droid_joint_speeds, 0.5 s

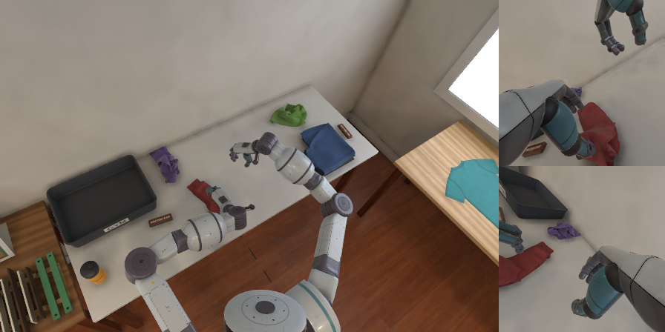R joints 116 57 -61 86 82 -73 0, 870 -381 169, 0 0 -100, 91 43 0, 50, tips 21 23 153, 29 94 155, 6 93 154. L joints 134 10 -101 105 36 -91 105, 773 -180 87, 38 3 -92, -92 -8 -38, 80, tips 21 -8 154, 30 -108 155, 6 -108 154. Torso joints 274. Base. Camera 142 183 1546, 41 -36 -84, -55 -83 8

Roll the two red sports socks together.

[0.01, 0.00, 0.00, 0.00, 0.00, 0.00, 0.00, 0.58, 0.000, 0.000, 0.000, 0.000, 0.000, 0.000, 0.000, 0.000, 0.000, 0.01, 0.08, 0.04, -0.01, 0.12, 0.25, -0.24, 0.12, 0.000, 0.027, -0.002, 0.000, -0.029, -0.002, 0.000, -0.029, 0.000, -0.003, 0.000, 0.000, 0.000]
